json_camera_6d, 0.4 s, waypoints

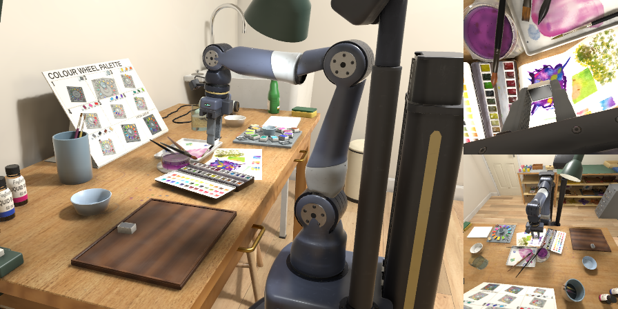R -51 -47 1148, -8 93 35, 37 -30 88, 29. Base. Camera 402, -1 -95 -32
{"arm": {"position": [-0.051, -0.047, 1.148], "rotation": [-0.927, -0.200, 0.316, 0.365, -0.303, 0.880], "gripper": 0.029}, "base": [0.000, 0.000, 0.000]}

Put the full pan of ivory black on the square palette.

{"arm": {"position": [-0.001, -0.090, 1.278], "rotation": [-0.994, -0.091, -0.059, -0.024, -0.350, 0.936], "gripper": 0.020}, "base": [0.000, 0.000, 0.000]}
